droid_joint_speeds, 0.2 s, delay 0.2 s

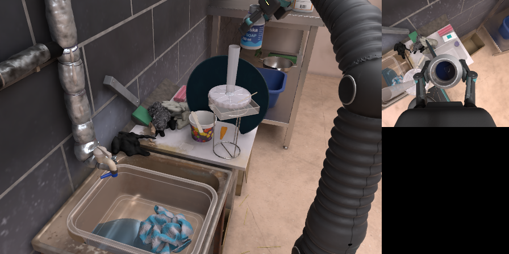R joints 67 -1 75 23 76 -38, 341 -428 990, 54 -29 -79, -48 -88 0, 59. Torso joints 151. Camera 217 509 1261, 25 -79 -56, -95 -32 2

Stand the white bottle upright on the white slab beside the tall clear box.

[0.38, 0.15, 0.28, 0.35, -0.05, -0.78, 0.48, 0.000]
